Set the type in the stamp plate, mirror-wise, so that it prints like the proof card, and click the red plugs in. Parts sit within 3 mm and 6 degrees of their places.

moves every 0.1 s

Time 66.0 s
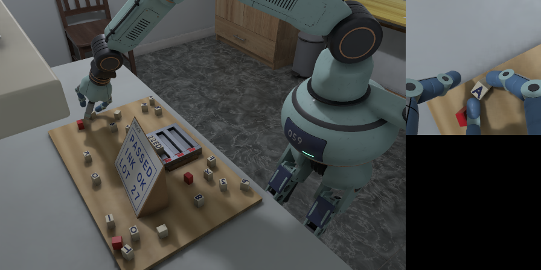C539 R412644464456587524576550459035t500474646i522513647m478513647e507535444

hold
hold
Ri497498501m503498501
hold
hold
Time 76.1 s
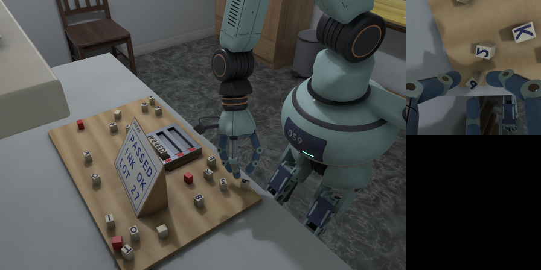C539 R526638390508591459527538588035t500474646i522513647m478512646e542497423

R511504492500505499500
R505505497500502499500
R502503499
hold
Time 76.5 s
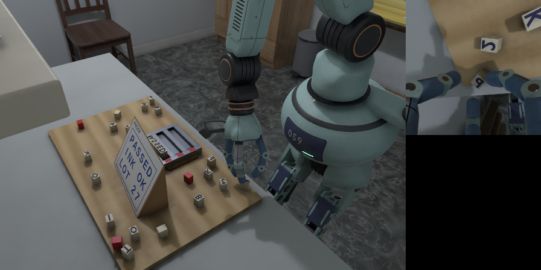C539 R528639388508591459531537588035t500474646i522513647m478512646e542498421

R500500500
hold
R500501499
R500503496500502501500
R500505493499504501500
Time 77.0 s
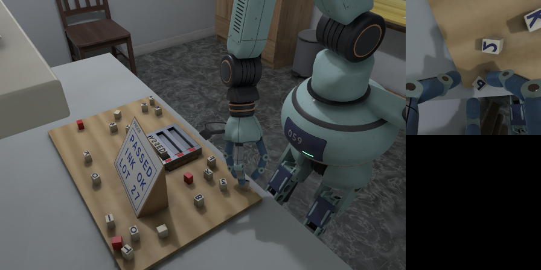C539 R528640387506591458532538587035t500474646i522513647m478512646e542498420

R501508495
R501510498500501500500
R500509499
R500507499
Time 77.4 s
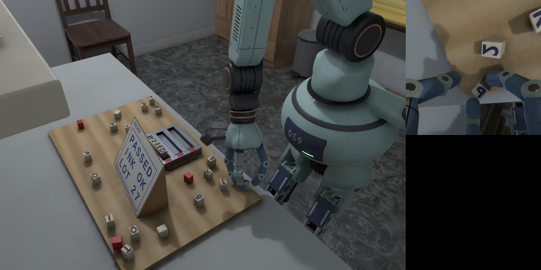C539 R528644386505591458534538586035t500474646i522513647m478512646e539501418

hold
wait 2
Ri497498501m503499501
hold
hold
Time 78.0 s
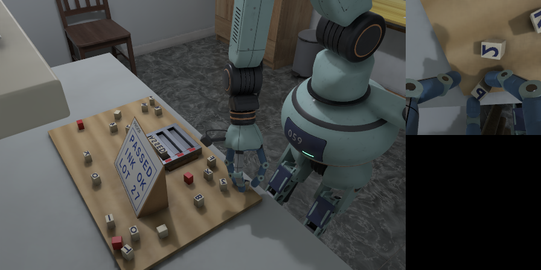C539 R528644386505591458534538586033t500474646i521513647m479512647e538502417

Ri496497499m504498500
Ri495497499m504497499
Rm504497499
Ri497498499m504498499
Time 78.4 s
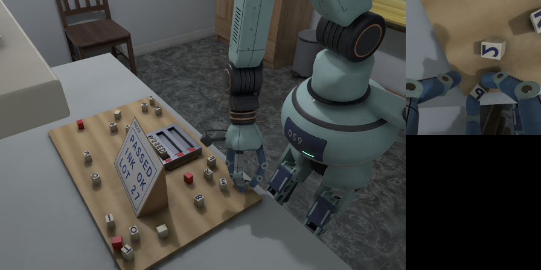C539 R528644386505591458534538586027t500474646i517510647m482509647e538502417

Ri495498498m505498498
Ri494497498m506499499
Ri493498497
Ri492498497m507500498
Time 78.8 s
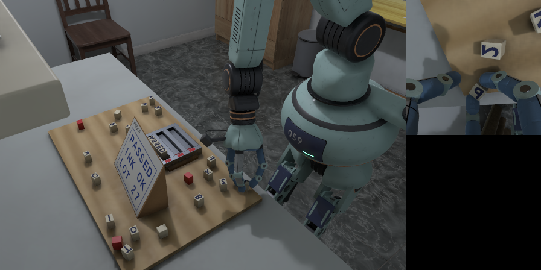C539 R528644386505591458534538586025t500475646i516508647m483509647e538502417

Ri492500497
Ri492501497m508501497
R500498500
R500495501500500499500
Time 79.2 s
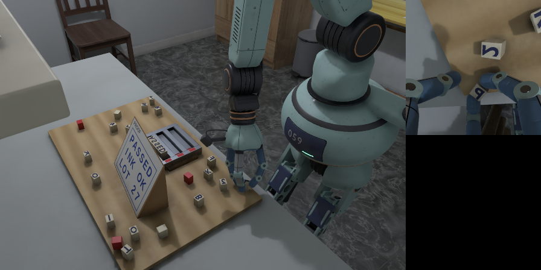C539 R528644386505591458534538586026t500475646i516509647m484510647e539502417

R498488505501499499500
R493483511501496501500
R484482522501491502500
R475485532501486502500
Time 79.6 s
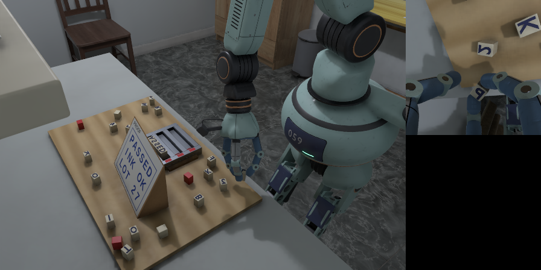C539 R525638391507591459527537589026t500475646i516510647m484510647e543497423

R465487540502482502500
R459490544502479502500
R455491544502477502500
R452493540502477502500
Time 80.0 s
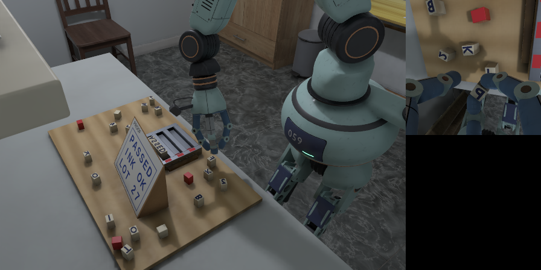C539 R508633410516592465498536593026t500475646i516510647m484510647e538498433

R448494535501477502500
R445495531501476501500
R444497526500477501500
R446499521499479501500
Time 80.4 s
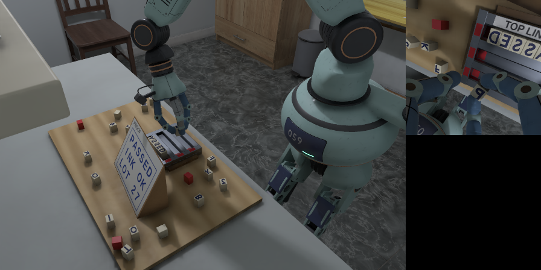C539 R484630424526593472465536587026t500475646i516510647m484510647e526508439

R451502516499482500500
R458505511499485500500
R471512506499490501500
R483516503499494501500
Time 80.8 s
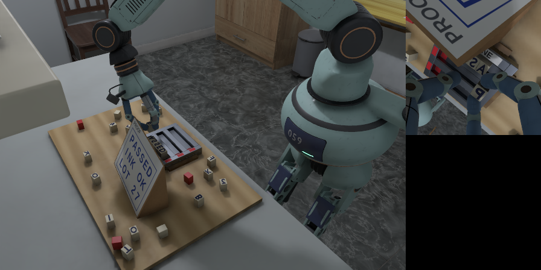C539 R466633429532592477446537576026t500475646i516510647m484510647e514522441

R492515501
R497510500
R500505500
hold
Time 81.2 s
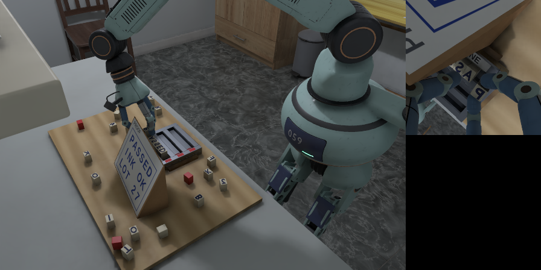C539 R464637430532592478444537574026t500475646i516510647m484510647e512526441

R500500500
hold
R500500499
R501501498500502500500
R502502497500505500500
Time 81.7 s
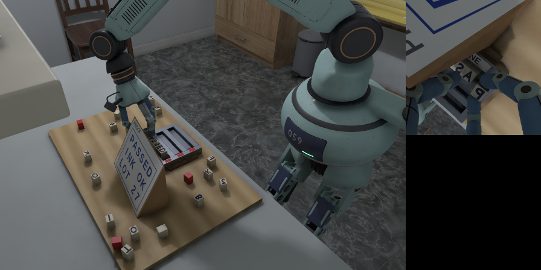C539 R464637429532592477445537575026t500475646i516510647m484510647e512526441

R503502497
R502501497
R501502498
R500504499
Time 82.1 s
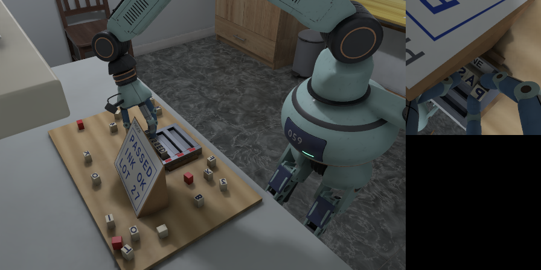C539 R465638428531592476448537577026t500475646i516510647m484510647e512525441

R500505500
R499505501
R499504502
R499503502
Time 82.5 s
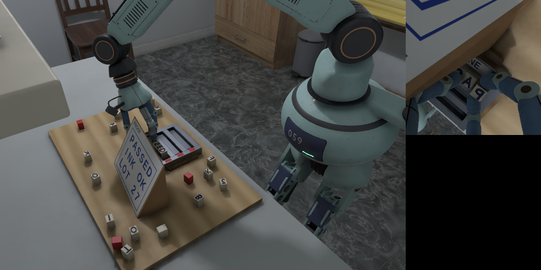C539 R465640429531592476448537577026t500475646i516509647m484510647e511527441

R499502501
hold
R499501500
hold
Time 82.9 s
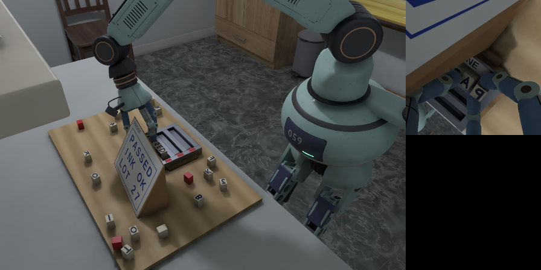C539 R464641429531592476448537577026t500475646i516509647m484510647e511527441

R500500500
hold
Ri503502500m497502500
hold
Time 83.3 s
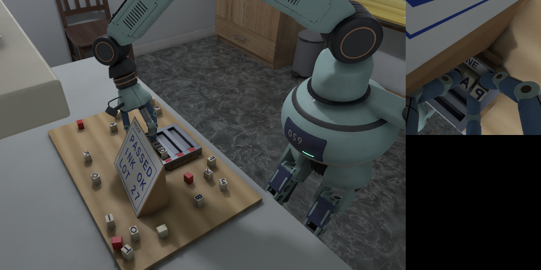C539 R464641429531592476448537577027t500475646i516510647m483510647e511527441

hold
Ri503502499m497502499
Rm497502500
Ri503502500m498501500
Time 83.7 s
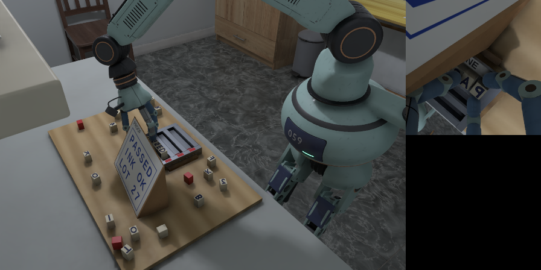C539 R464641429531592476448537577032t500475646i519511646m480513647e511527441

Ri504502501
Ri504502501m499500500
Ri506503502
Ri507504502
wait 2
R500500499i500501501
R500498499
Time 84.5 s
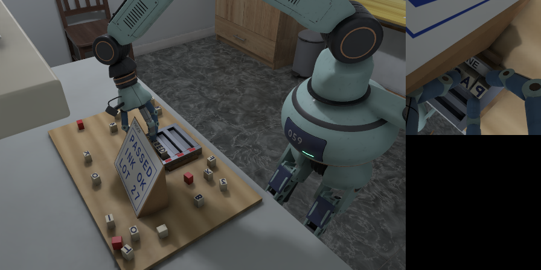C539 R464641429531592476448537577035t500475646i523513646m478513647e511527441

R500494500
R500489500
R500483500
R500477500
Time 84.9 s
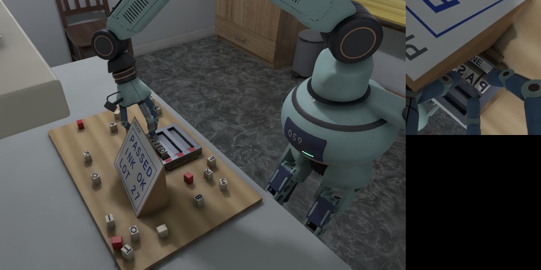C539 R464636429531592476448537577035t500474646i522513647m478513647e513524441

R499466499
R497457497500498500500
R489452489499493502500
R481454479498487504500
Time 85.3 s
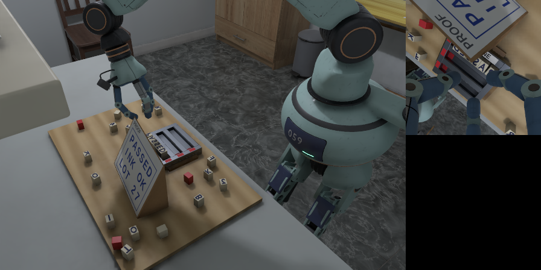C539 R462618427530592477444537574035t500474646i522513647m478513647e518517440

R476472463496479507500
R475496450496472509500
R481512442496468510500
R491521440496468510500
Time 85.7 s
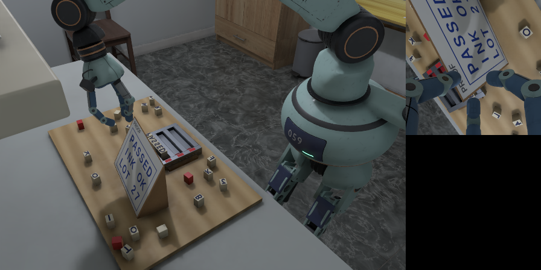C539 R453613407527595483416531544035t500474646i522513647m478513647e516522430

R500526441496468510500
R504527442497469509500
R506529444497471508500
R505529448498472507500
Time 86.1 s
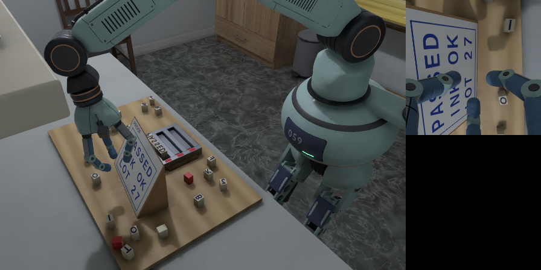C539 R453623385521597490402522504035t500474646i522513647m478513647e515529415

R503526455499476505500
R502523462499480504500
R500519471499484504500
R499516480499488503500
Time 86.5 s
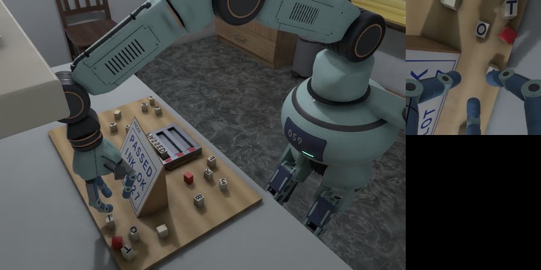C539 R454636365516599495407514467035t500474646i522513647m478513647e515540405

R499513489499493501500
R499509495
hold
R500501500
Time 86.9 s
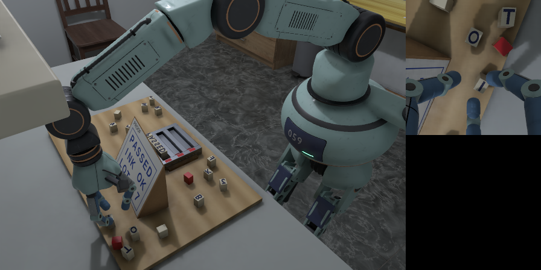C539 R454640361516599495409513461035t500474646i522513647m478513647e514544402

hold
hold
R498505500500498501500
R497511500500497501500
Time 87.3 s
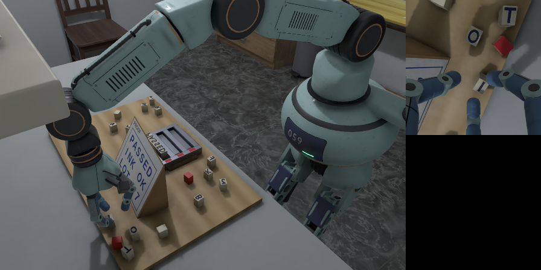C539 R454641361515599495409512459035t500474646i522513647m478513647e514544402

R498512500
R500509500500499500500
R501506500
hold
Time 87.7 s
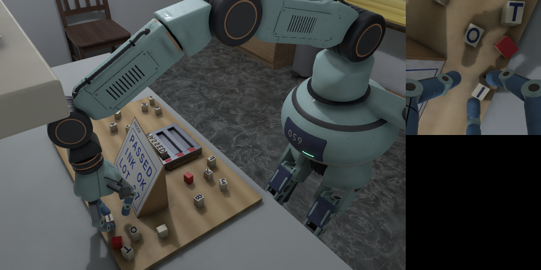C539 R454645361515599496410512458035t500474646i522513647m478513647e514547402

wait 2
Ri497498501m503498501
hold
Rm503498500
Ri496497499m505497499
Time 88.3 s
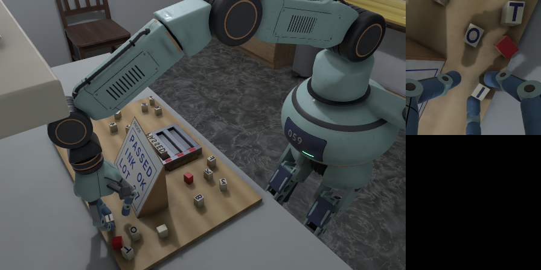C539 R454645361515599496410512458031t500474646i520512648m481511648e514547402

Ri495497499m505497499
hold
Ri497498499
Ri495497498m504498498
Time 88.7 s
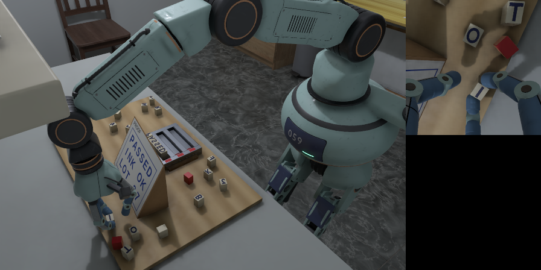C539 R454645361515599496410512458026t500475646i517509647m483509647e514547402

Ri494497498m505498498
Ri493498498m507498497
Ri493499498m508499497
Ri492501497m508500497
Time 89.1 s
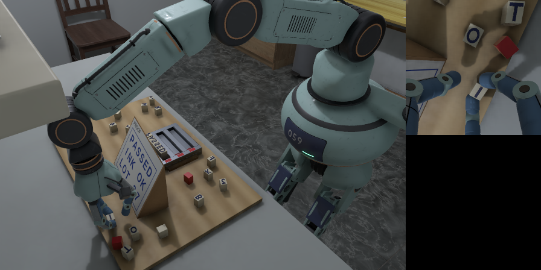C539 R454645361515599496410512458025t500475646i516508647m484508647e514547402

Rm509501497
R499498500
R500495501500501500500
R501488506500503500500
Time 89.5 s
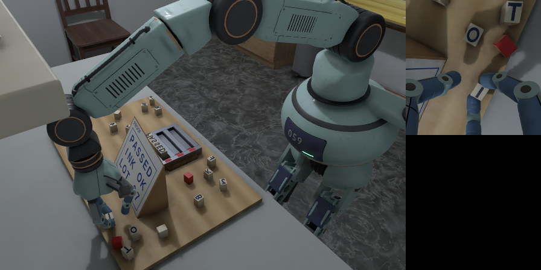C539 R454643362515599496410512459025t500475646i516509647m485509647e514547402

R502482513501507500500
R502476525501513501500
R501474536501518501500
R497471546501523500500
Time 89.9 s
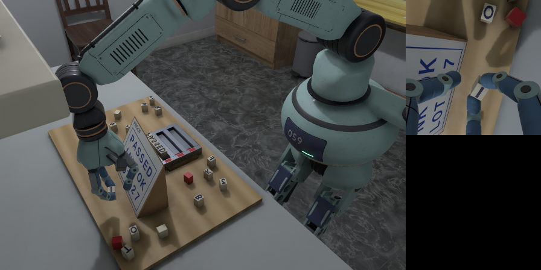C539 R454633375513599494403511480025t500475646i516509647m485510647e516533408

R493471551502525500500
R491472555502526500500
R491473556501527500500
R493473557501528500500
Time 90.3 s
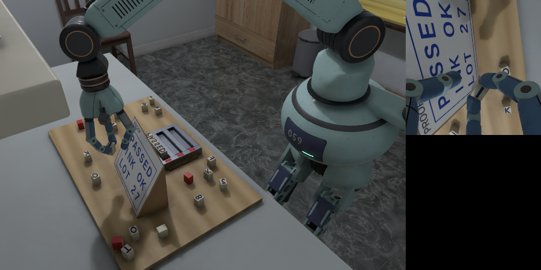C539 R450620399509599491403511521025t500475646i516509647m485510647e519521422

R498474557501529500500
R508477556501530500500
R520481553501530500500
R534489547500529499500
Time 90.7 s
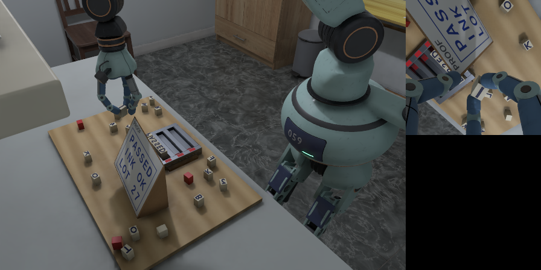C539 R455611423504599488423511562025t500475646i516509647m485510647e526508434

R544501539499526499500
R542520526500519499500
R535536516500513499500
R521542508500507499500
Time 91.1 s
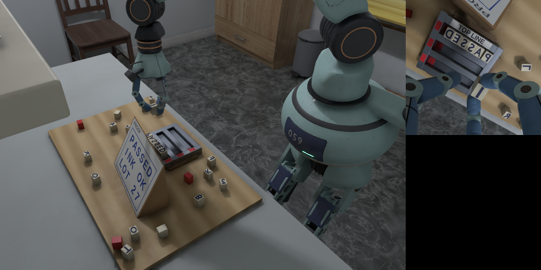C539 R472622433501599486442512580025t500475646i516509647m485510647e535500439

R510541503501503499500
R504535501
R501528500500500500500
R500518499
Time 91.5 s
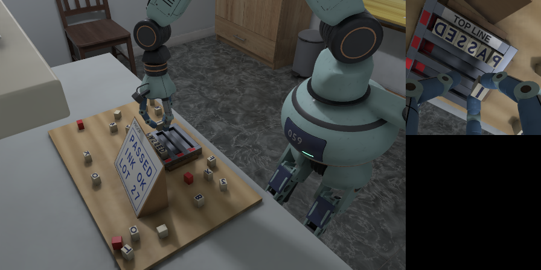C539 R473636434502599486443512581025t500475646i516509647m485510647e528506439

R500511500
R500504500
hold
hold
hold
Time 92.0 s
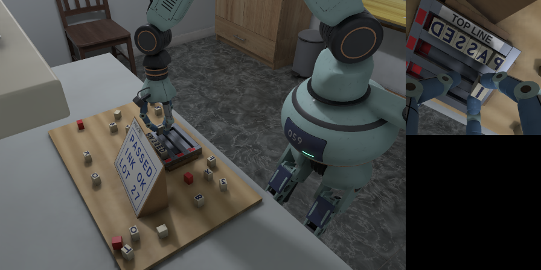C539 R473638434502599486443512581025t500475646i516509647m485510647e526508439

R500502499499501500500
R500503499
R500504500
R500504500
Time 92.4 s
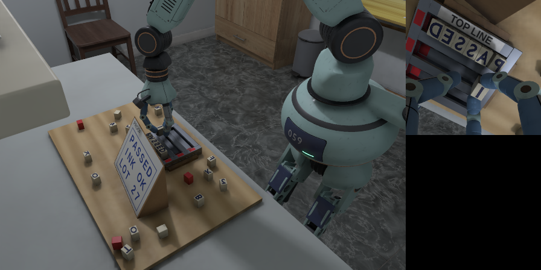C539 R473639433501599485444513582025t500475646i516509647m485510647e525508439

R500504501
R499504501
R499504502
R499503502
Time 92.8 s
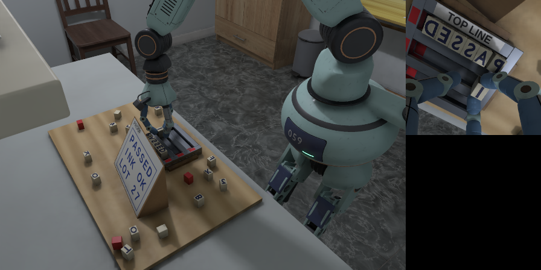C539 R473641434502599485444513582025t500475646i516509647m485510647e524509439

R499503501
hold
R500501500
hold
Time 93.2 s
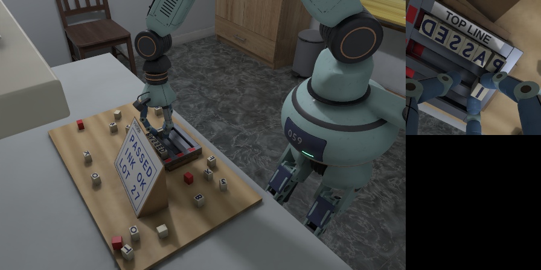C539 R473641434501599485444513582025t500475646i516509647m485509647e524510439

hold
Ri503502499m497502499
hold
hold
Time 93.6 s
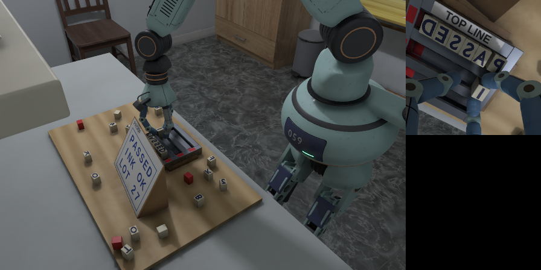C539 R473641434501599485444513582028t500475646i518510646m483511646e524510439

Ri503502500m497502500
Ri505502501m495503501
Ri506503501m496502501
Ri507503502m498501501
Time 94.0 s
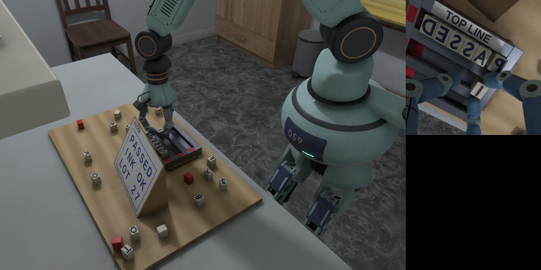C539 R473641434501599485444513582033t500475646i519512646m478513647e524510439

Ri508502502
Ri508502502
hold
Ri508502502
Ri508501502
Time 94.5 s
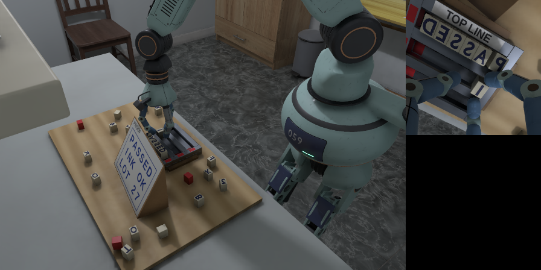C539 R473641434501599485444513582034t500475646i521512646m478513647e524510439

Ri502501501
R499500499
R499498499i503502501
R499494499
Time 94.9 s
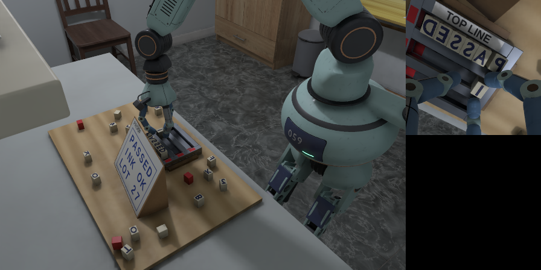C539 R473641434501599485444513582034t500475646i520512646m478513647e524510439

R499491501500501500500
R496489507499503500500
R493490515498505499500
R487494528498508499500i499499500
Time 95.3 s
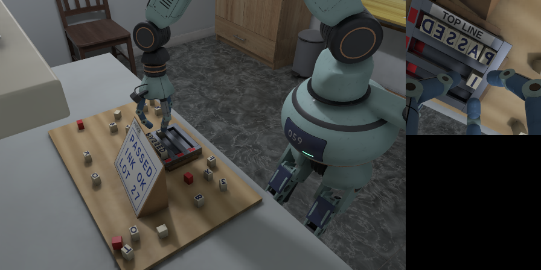C539 R471637437501599484448514584036t500475646i523514647m478513647e526508441

R483498539497512500500
R480501547496515500500
R478503551496516500500
R480504548496514500500
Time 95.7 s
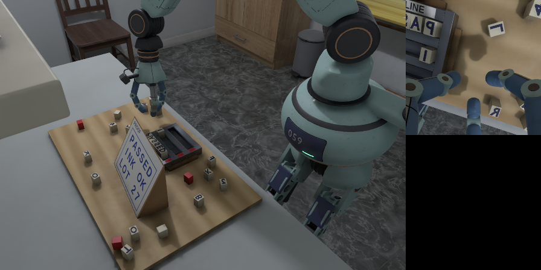C539 R462637456498598479466519592035t500474646i522513647m478513647e521513453

R483503540496512500500
R487503531497510500500
R490504523498508500500
R494506514499505500500
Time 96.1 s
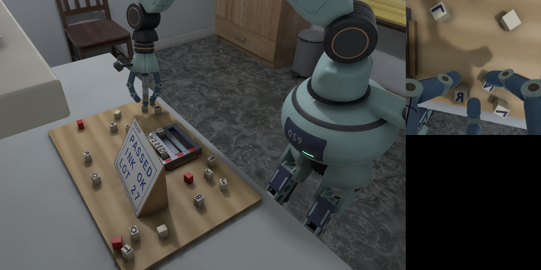C539 R456638471495596474481524595035t500474646i522513647m478513647e518519463

R497506507
hold
hold
hold
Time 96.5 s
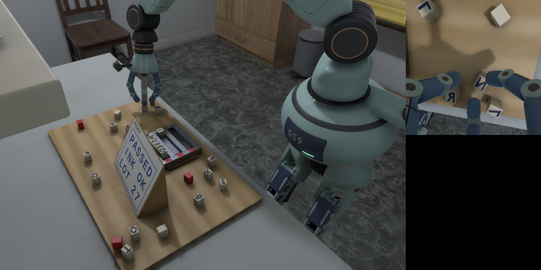C539 R455640472494596474483525595035t500474646i522513647m478513647e517520464

R499505498500498500500
R498510497501497500500
R499511498501497500500
R500510499
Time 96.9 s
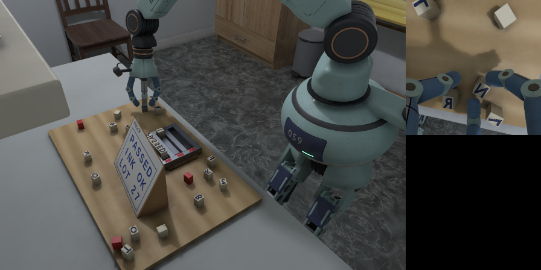C539 R455643472495597475479524595035t500474646i522513647m478513647e516523464

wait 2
R500500500
hold
Ri497498500m503498500
hold
